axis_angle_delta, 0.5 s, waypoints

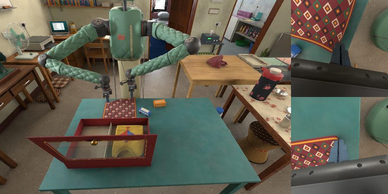R 568 -163 13, 5 0 -100, -100 -8 -5, 2. L 546 48 42, 20 1 -98, -98 -2 -20, 2. Base. Camera 1502 96 813, -77 6 -63, 5 100 3

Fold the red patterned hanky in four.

right position: -1.3 -0.2 1.5; rotation: 0.09 -0.95 -0.29 7.8; gripper: 0.2
left position: -1.3 -0.2 -0.2; rotation: 0.10 -0.98 0.20 1.8; gripper: 0.0
base: 0.0 0.0 0.0
